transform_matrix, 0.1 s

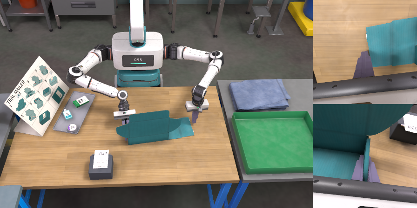R 598 -72 23, 76 10 -64, 13 -99 0, 9. L 493 338 42, 0 -1 -100, 13 -99 1, 0. Base. Camera 1662 7 1491, -67 5 -74, 5 100 2
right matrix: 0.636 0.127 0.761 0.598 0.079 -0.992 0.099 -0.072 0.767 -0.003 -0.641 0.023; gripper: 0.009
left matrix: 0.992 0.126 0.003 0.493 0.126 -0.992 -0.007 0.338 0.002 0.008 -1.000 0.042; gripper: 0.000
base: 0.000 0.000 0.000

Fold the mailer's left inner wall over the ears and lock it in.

right matrix: 0.597 0.128 0.792 0.600 0.079 -0.992 0.101 -0.074 0.798 0.002 -0.603 0.015; gripper: 0.007
left matrix: 0.993 0.122 -0.001 0.502 0.122 -0.993 -0.002 0.341 -0.001 0.002 -1.000 0.018
